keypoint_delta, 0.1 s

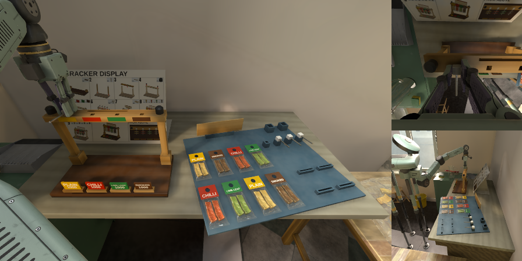R -388 238 441, 0 100 -1, 100 0 1, 18. Base. Head -20 36. Camera 493, 0 59 81, 100 0 0

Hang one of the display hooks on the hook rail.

R500500500489500500511500500 B500500500 E499500
